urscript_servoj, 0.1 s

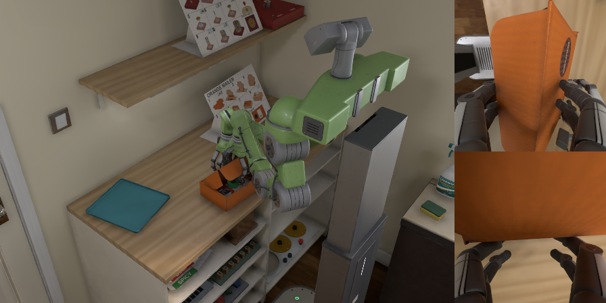R joints -10 23 11 67 145 124 61, 573 -73 45, 1 14 -99, 4 99 14, 70, tips 19 -43 147, 18 43 146, -18 43 146, -18 -42 146. L joints -30 -20 73 62 123 141 -28, 440 -1 147, 9 -1 -100, 99 -5 9, 85, tips 18 55 148, 18 -47 147, -18 -47 147, -18 52 146. Torso joints 802. Base. Camera -556 1209 1357, 53 -61 -58, -76 -65 0
servoj([-0.1825, 0.4087, 0.1995, 1.1694, 2.5235, 2.1633, 1.0678]) # right
rq_move(114) # right
set_thumb([0.019, -0.043, 0.147]) # right
set_index([0.018, 0.043, 0.146]) # right
set_middle([-0.018, 0.043, 0.146]) # right
set_ring([-0.018, -0.042, 0.146]) # right
servoj([-0.5280, -0.3558, 1.2673, 1.0795, 2.1503, 2.4568, -0.4929]) # left
rq_move(82) # left
set_thumb([0.018, 0.055, 0.148]) # left
set_index([0.018, -0.047, 0.147]) # left
set_middle([-0.018, -0.047, 0.147]) # left
set_ring([-0.018, 0.052, 0.146]) # left
set_torso([0.802])
set_base([0.000, 0.000, 0.0000])

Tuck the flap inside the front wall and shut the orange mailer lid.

servoj([-0.1808, 0.4210, 0.1931, 1.1558, 2.5288, 2.1558, 1.0702]) # right
servoj([-0.5137, -0.3002, 1.2069, 1.0371, 2.1843, 2.4297, -0.4831]) # left
rq_move(119) # left
set_thumb([0.018, 0.046, 0.148]) # left
set_index([0.018, -0.035, 0.147]) # left
set_middle([-0.018, -0.032, 0.147]) # left
set_ring([-0.018, 0.035, 0.147]) # left
set_base([0.000, 0.000, -0.0004])
